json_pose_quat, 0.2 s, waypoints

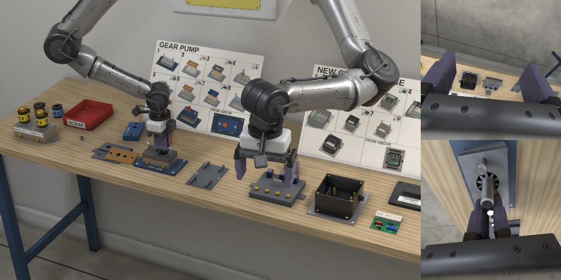R 22 -244 81, 0 0 -100, -100 10 0, 11. L 585 258 414, 0 0 -100, 0 -100 0, 94. Base. Camera 1737 584 1206, -80 -31 -51, -34 94 -4
{"right": {"position": [0.022, -0.244, 0.081], "rotation": [0.000, -0.672, 0.740, 0.003], "gripper": 0.011}, "left": {"position": [0.585, 0.258, 0.414], "rotation": [0.000, -1.000, 0.000, 0.000], "gripper": 0.094}, "base": [0.000, 0.000, 0.000]}

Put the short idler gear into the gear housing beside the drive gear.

{"right": {"position": [0.022, -0.244, 0.069], "gripper": 0.000}, "left": {"position": [0.585, 0.258, 0.415]}, "base": [0.000, 0.000, 0.001]}
